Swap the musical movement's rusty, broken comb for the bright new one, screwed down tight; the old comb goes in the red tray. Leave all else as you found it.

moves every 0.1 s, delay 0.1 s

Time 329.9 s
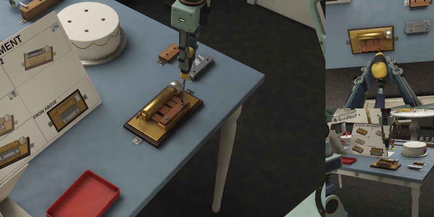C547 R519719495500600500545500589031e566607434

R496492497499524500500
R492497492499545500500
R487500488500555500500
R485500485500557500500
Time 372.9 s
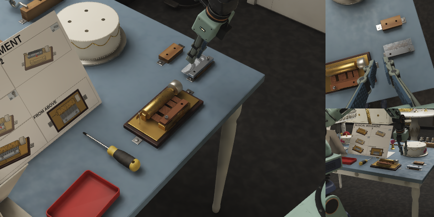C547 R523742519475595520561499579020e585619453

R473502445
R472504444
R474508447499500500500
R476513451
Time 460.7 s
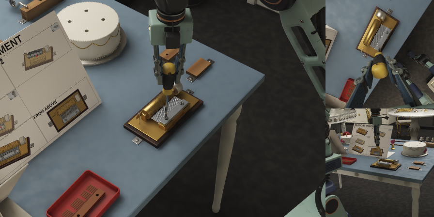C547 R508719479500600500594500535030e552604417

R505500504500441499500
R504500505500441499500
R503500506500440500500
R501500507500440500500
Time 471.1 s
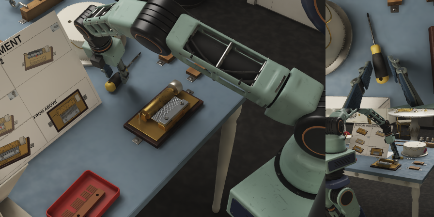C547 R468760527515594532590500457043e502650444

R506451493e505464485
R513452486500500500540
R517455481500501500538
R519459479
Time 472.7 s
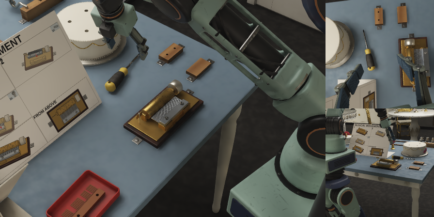C547 R478729516515594532590500457090e511622430

hold
hold
hold
hold
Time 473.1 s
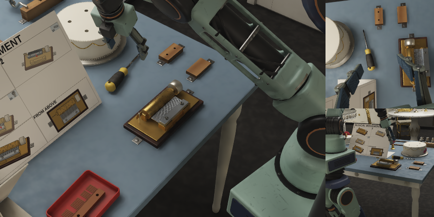C547 R478729516515594532590500457090e511622430

done
